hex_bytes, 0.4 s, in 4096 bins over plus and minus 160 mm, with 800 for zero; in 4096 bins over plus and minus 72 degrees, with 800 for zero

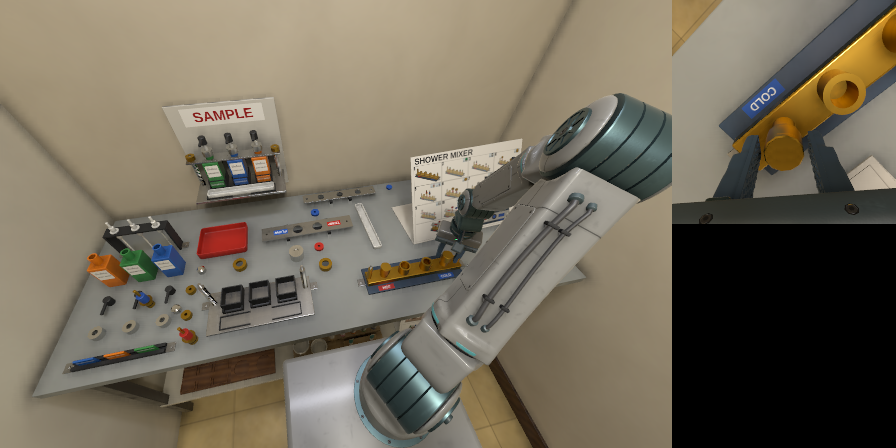R 345 664 453, 0 100 0, -91 0 42, 40. Base. Head -12 49. Camera 736, 0 75 66, 100 0 0

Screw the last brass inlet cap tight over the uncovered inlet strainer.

8008008007FD7FF8A3FFF800800800800800
